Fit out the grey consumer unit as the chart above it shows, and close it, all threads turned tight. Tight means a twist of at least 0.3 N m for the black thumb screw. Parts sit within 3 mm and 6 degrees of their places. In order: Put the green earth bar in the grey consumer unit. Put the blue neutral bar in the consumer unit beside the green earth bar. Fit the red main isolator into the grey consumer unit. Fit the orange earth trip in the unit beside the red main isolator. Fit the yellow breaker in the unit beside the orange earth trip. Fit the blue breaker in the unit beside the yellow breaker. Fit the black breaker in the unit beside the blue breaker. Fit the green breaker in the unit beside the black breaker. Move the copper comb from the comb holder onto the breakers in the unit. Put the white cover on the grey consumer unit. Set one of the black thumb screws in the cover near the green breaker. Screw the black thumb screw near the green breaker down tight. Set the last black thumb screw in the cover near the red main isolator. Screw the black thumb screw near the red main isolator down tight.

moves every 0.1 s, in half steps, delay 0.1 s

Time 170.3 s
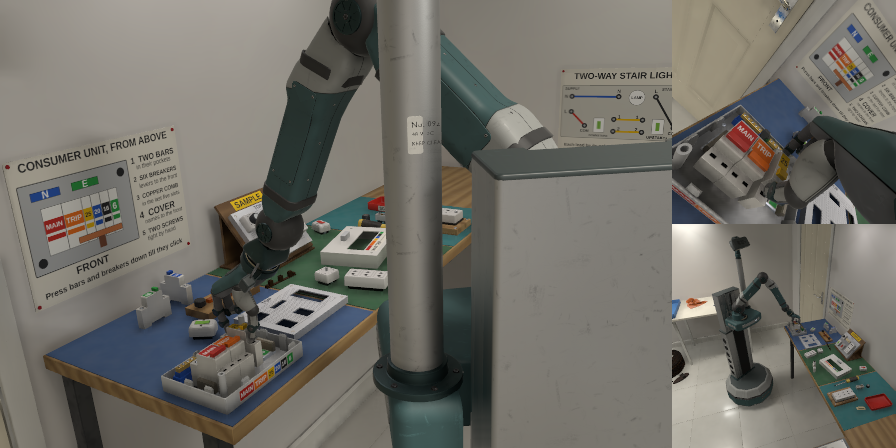C518 R449626498503600505416500554025t513518624i515571625m507545563e510498454

hold
hold
R502504500501502504500
R502508500503504508500
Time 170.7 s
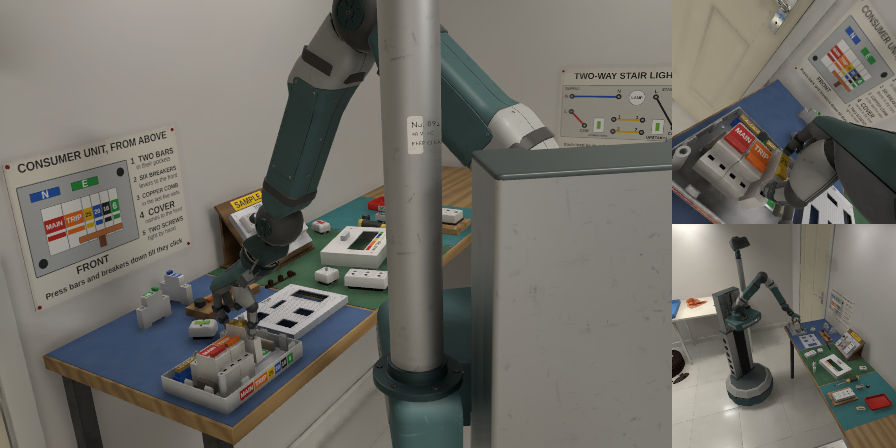C518 R449624498503600505416499554025t513518624i515571625m507545563e511498454

R502508502
R502510500t503534490i505467488
R500512500
R500512500
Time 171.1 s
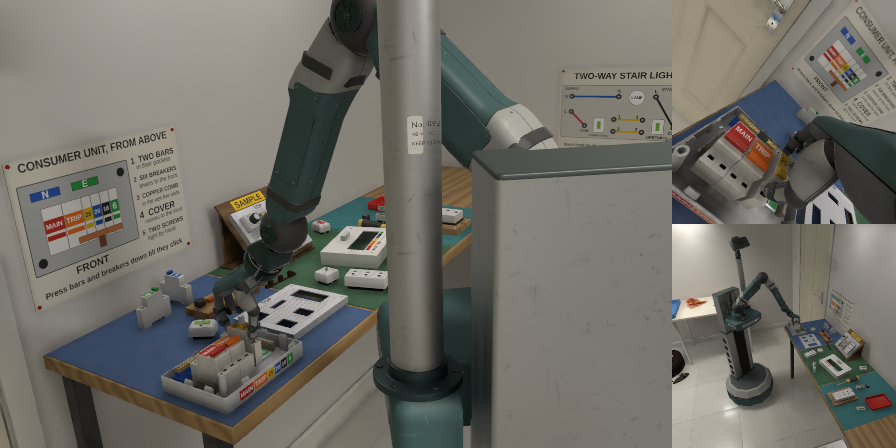C518 R449627498500600506417496556024t512519624i522571625m507545563e510499455

R499512496t508534490
R497514492
R497520492t512534490
R497528492
